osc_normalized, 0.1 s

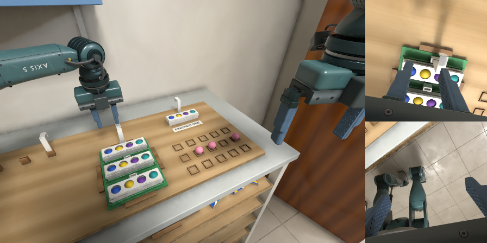R 323 -259 255, 0 0 -100, 0 -100 0, 110. L 579 165 135, 10 3 -99, 34 -94 0, 38. Base. Camera 116 -11 449, 81 -10 -58, -12 -99 0

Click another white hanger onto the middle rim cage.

[0.000, 0.000, 0.000, 0.000, 0.000, 0.000, -1.00, -0.019, 0.141, -0.005, 0.001, 0.003, 0.007, 0.30, 0.000, 0.000, 0.000]
